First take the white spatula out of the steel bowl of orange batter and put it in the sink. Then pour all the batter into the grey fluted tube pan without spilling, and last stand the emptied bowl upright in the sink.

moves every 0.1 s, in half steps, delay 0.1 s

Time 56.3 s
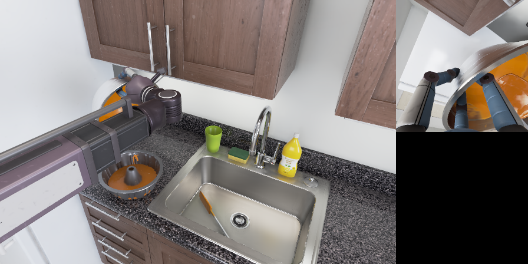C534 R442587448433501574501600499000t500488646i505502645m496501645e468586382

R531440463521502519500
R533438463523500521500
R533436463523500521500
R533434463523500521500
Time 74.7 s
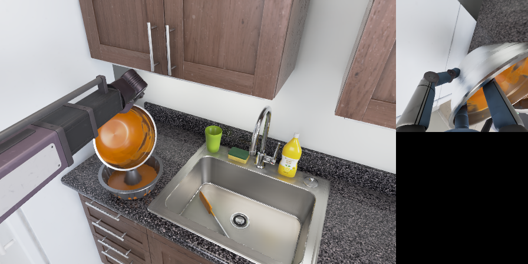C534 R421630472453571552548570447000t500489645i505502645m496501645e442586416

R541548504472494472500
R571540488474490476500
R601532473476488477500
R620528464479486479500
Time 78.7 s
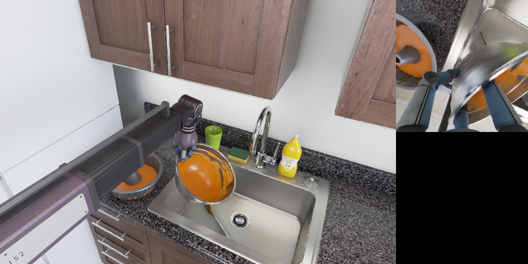C534 R488675455489599507583513446000t500488645i505502645m496501645e482614430

R500574500e498564502
R500574500e498564500
R500570498e498564500
R500562498e500564500
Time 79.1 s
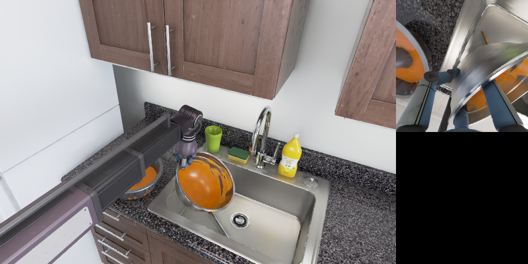C534 R488685455489599507583513446000t500488645i505502645m496501645e482624430

R500550498e500552500
Re500534500
R500514500
hold
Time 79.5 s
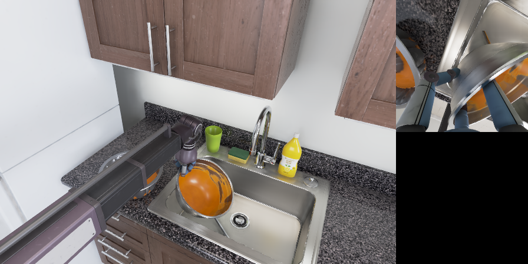C534 R488693455489599507583514446000t500488645i505502645m496501645e482632429

hold
hold
hold
R504500497497500496500
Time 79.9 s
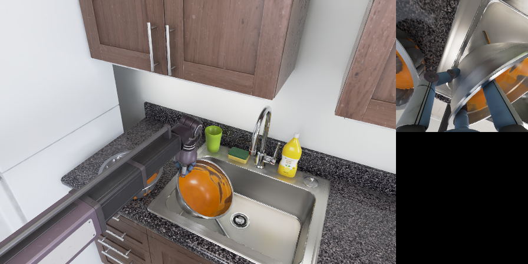C534 R488693455489599507583514446000t500488645i505502645m496501645e482632429

R509502495497498494500
R525502488495496493500
R542502482492494489500
R565502472490492485500
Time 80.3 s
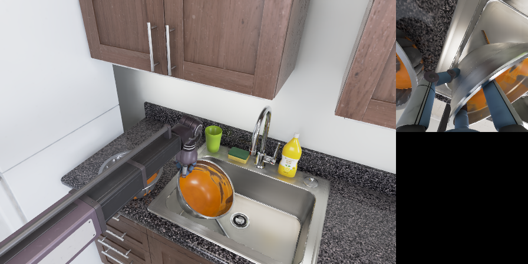C534 R490694455490599507583512446000t500488645i505502645m496501645e482632429

R586502463489488479500
R605502456486486476500
R620500452484484472500
R628496451483484470500
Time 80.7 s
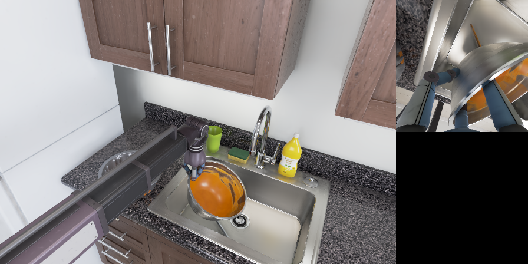C534 R501694450498600501587502450000t500488646i505502645m496501645e488632428

R634494452483484470500
R635490454485484470500
R635488458485484470500
R628486461487484470500
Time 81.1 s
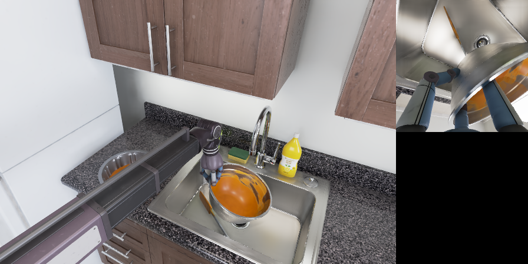C534 R524693442515599494590484459000t500488646i505502645m496501645e501633425

R618484466488484471500
R601484473490486473500
R580486480491490479500
R557488486494494485500
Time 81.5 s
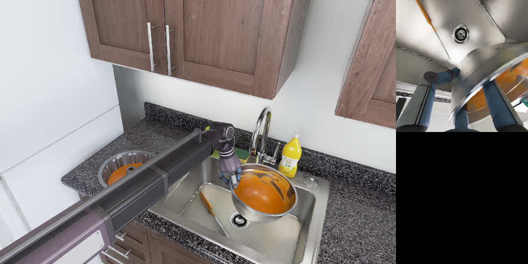C534 R541692437527596490590471467000t500488646i505502645m496501645e508633424

R535492491494496489500
hold
hold
R502498500
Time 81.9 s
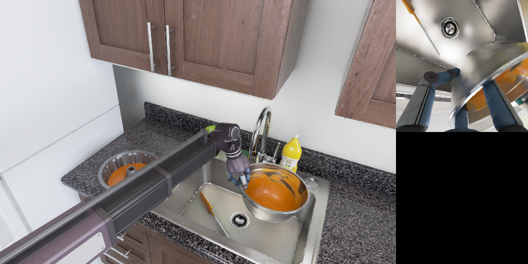C534 R548690435533594488589465471000t500488646i505502645m496501645e512633423

hold
hold
hold
hold
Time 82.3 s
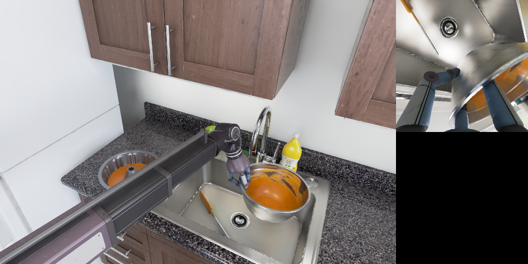C534 R549690435533593488589465471000t500488646i505502645m496501645e512633423

hold
hold
hold
hold
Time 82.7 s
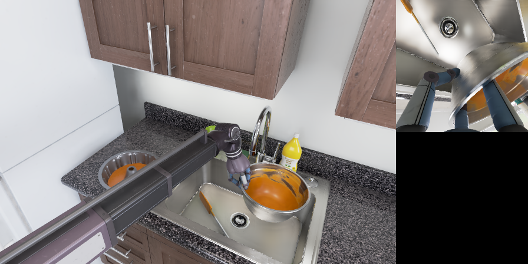C534 R549690435534593488589464471000t500488646i505502645m496501645e512633423

hold
R498500500
R498508500e498510498
R498520500e498524498
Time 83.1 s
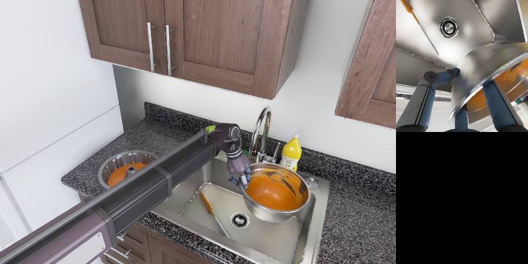C534 R549690435533593488589465471000t500488646i505502645m496501645e512633423

R500536500e498538498
R500552500e502550498
R500566500e503558495
R500572500e503562495
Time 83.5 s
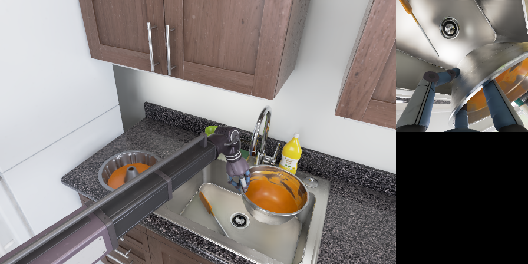C534 R549696435533594488589465471000t500488646i505502645m496501645e512640423

R500574500499500496500e503564495
R500572500e500564498
R498572500e500564498
R498572500e500564498
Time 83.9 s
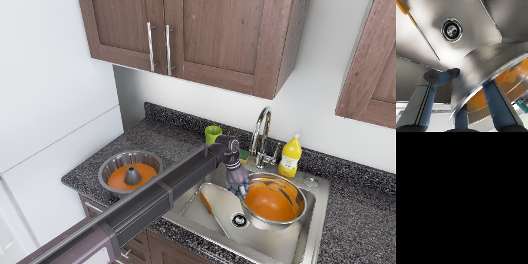C534 R549705435532594489589466471000t500488646i505502645m496501645e512647423

R498574500e500564498
R500572500e500564500
R500572500e500564500
R500572500e500564500
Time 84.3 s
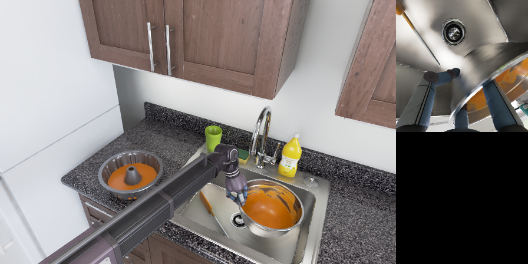C534 R549715435532594489589466471000t500488646i505502645m496501645e512657423

R500574500e500564498
R498572500e500564498
R498572500e500564498
R498568500e496564501
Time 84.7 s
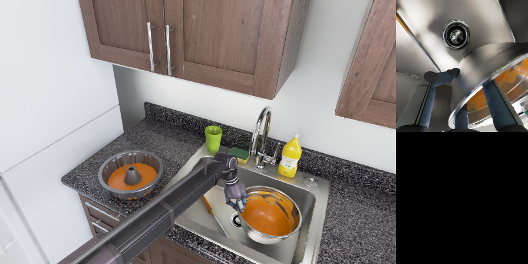C534 R549726435532594489589466471000t500488646i505502645m496501645e512670423

R500558500e492562501
R500544500e494548501
hold
hold
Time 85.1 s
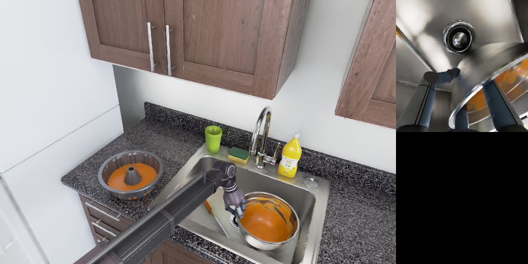C534 R549734435533594489589465471000t500488646i505502645m496501645e512677423

hold
hold
hold
hold
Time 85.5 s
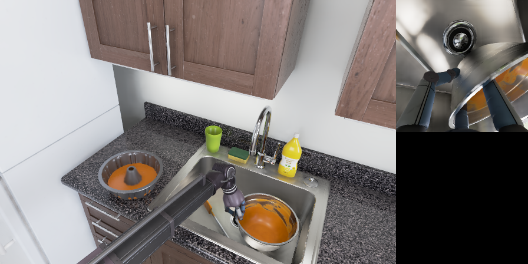C534 R549736435534593489589464471000t500488646i505502645m496501645e511678423

hold
hold
hold
hold
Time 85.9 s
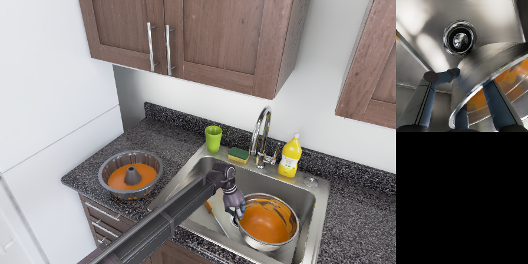C534 R549736435534593489589464471000t500488646i505502645m496501645e511678423

R498500500
hold
R498504500
R500504500
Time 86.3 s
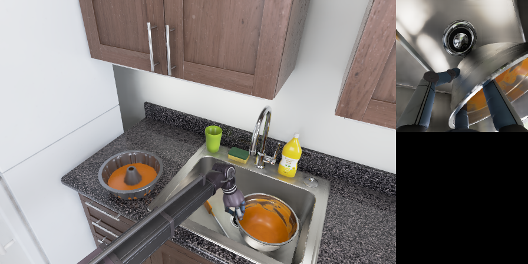C534 R549736435534593489589464471000t500488646i505502645m496501645e511678423

R500506500
R500508500
R500510500
R500512500
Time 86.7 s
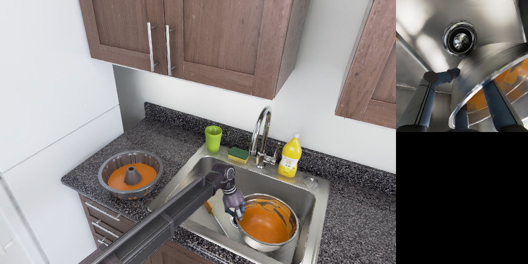C534 R549737435534593489589464471000t500488645i505502645m496501645e511679423

R500512500
R500514500
R500514500
R500496500500500498500e500498500
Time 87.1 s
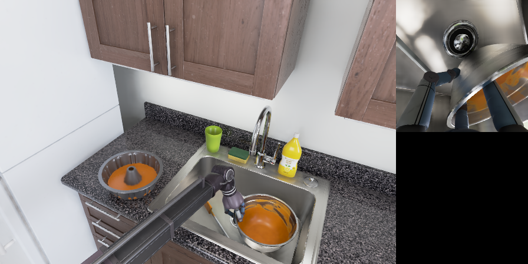C534 R548739435535593488588463471000t500489645i505503645m496501645e511682424

hold
hold
hold
hold
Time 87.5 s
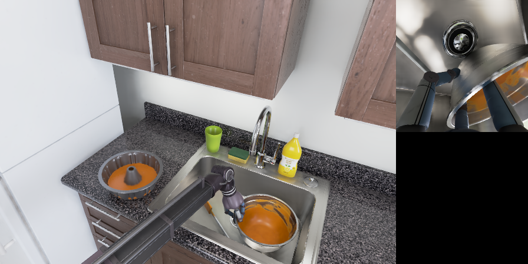C534 R549738435535593488588463471000t500489645i505503645m495501645e511681423

hold
R496500501500500502500t500523485m529485474
R492500503t500511492i485491487m516492486
Rt500487500i511507499m489508499
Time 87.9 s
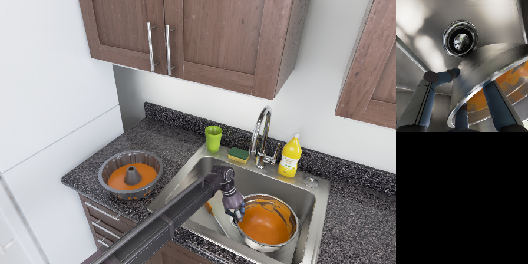C534 R549738435535593489588463470000t500489645i505502645m496501645e511681423

Rt500470501i531518501m475516501
Rt500469502i529517503m468520503
Rt500477501i526515502
Rt500491500m485509500
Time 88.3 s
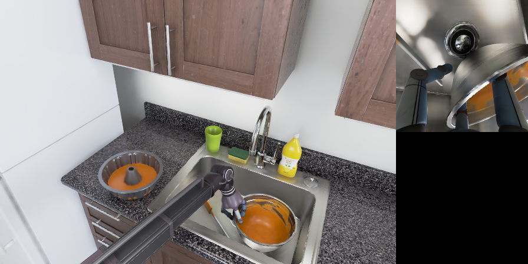C534 R548738436534593489588464471054t500461647i529517647m472516647e510681424

R500500500i506504500
hold
hold
hold
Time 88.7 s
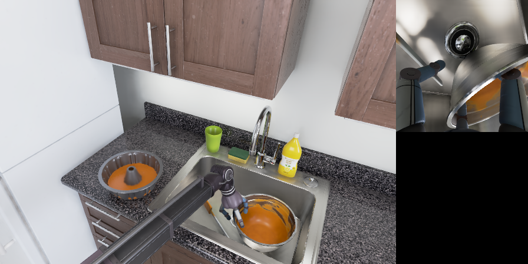C534 R548738436534593489588464471072t500456646i538522647m463522646e510681424

R500496500
R500488500e500488500
R500476500e500476500
R500460500e498462500
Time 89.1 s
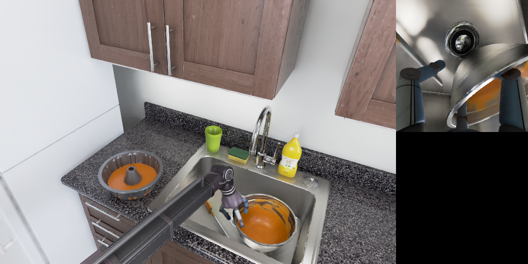C534 R548738436534593489588464470072t500456646i538522647m462522646e510681424

R500444500e496450501
R500430500e494440503
R500422500e492438503
R500422500e492436503
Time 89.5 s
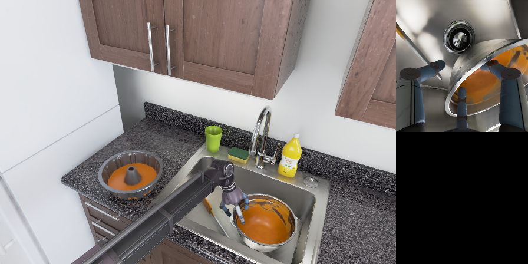C534 R548730436535593488588463471072t500456646i538522647m462522646e510671424

R500424500e496436501
R502424500e498436500
R502426500e500436500
R500424500e498436500
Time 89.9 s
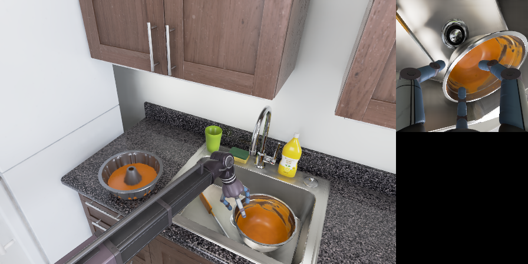C534 R548720436536593488588462471072t500456646i538522647m462522646e509661424

R500426500e500436500
R500424500e498436500
R500426500e500436500
R500426500e498436500
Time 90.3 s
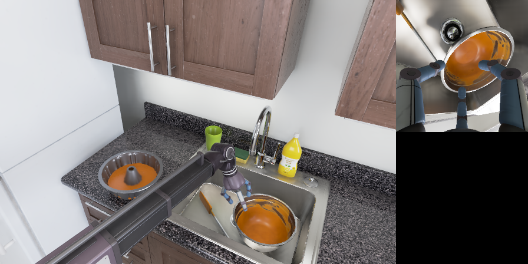C534 R548711436536593488588462471072t500456646i538522647m462522646e509654424

R500426500e500436500
R500432500e502436500
R500444500e506440497
R500460500e506458499
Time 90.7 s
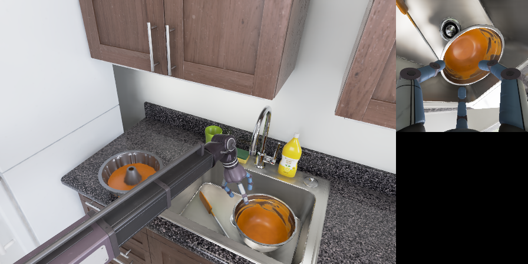C534 R548700436536593488588463471072t500456646i538522647m462522646e510642424

hold
R500492500
hold
hold
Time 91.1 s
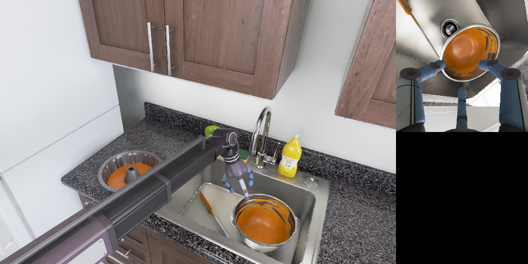C534 R548696436534593489588464470072t500456646i538522647m462522646e510639424

hold
hold
hold
hold
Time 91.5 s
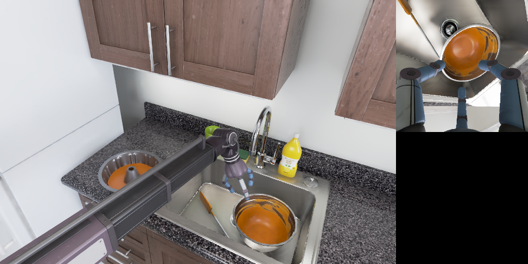C534 R548696436534593489588464470072t500456646i538522647m462522646e510639424

hold
hold
hold
hold
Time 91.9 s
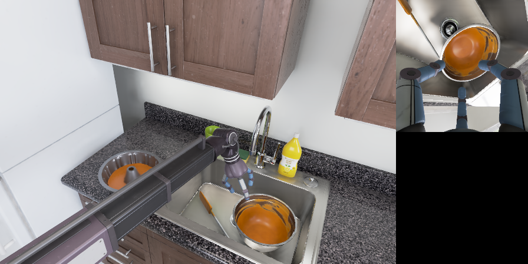C534 R548696436534593489588464470072t500456646i538522647m462522646e510639424

hold
hold
hold
hold
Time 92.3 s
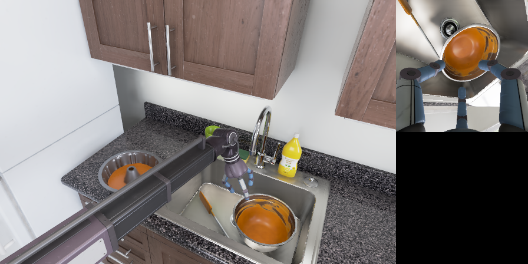C534 R548696436534593489588464470072t500456646i538522647m462522646e510639424

hold
hold
hold
hold
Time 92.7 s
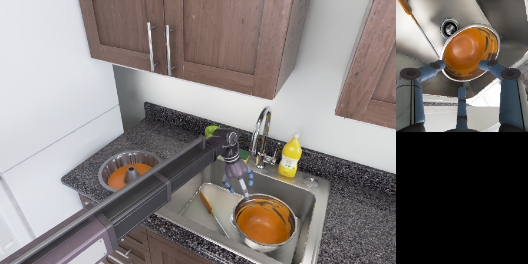C534 R548696436534593489588464470072t500456646i538522647m462522646e510639424

done
